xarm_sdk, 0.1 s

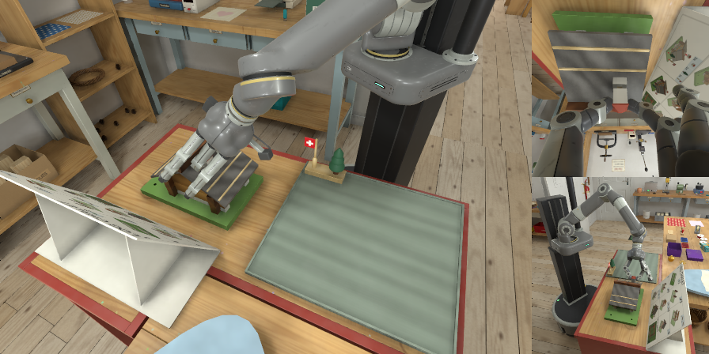R 689 79 174, 34 -49 -80, 85 52 5, 19, tips 0 -23 175, 30 95 176, 0 19 177, -30 108 170. Camera 817 610 633, -32 -62 -71, -86 51 -5
arm.set_servo_cartesian([689.1, 78.6, 173.6, 176.6, 36.3, 119.6])
arm.set_gripper_position(104)
arm.move_thumb(0.0, -22.7, 175.0)
arm.move_index(30.3, 94.7, 176.1)
arm.move_middle(0.0, 19.2, 177.3)
arm.move_ring(-30.3, 108.2, 170.2)

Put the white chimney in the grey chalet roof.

arm.set_servo_cartesian([688.8, 78.5, 168.7, 176.6, 36.3, 119.6])
arm.set_gripper_position(22)
arm.move_thumb(0.0, -13.0, 171.5)
arm.move_index(30.3, 94.4, 176.2)
arm.move_middle(0.0, 3.4, 171.3)
arm.move_ring(-30.3, 108.5, 170.0)
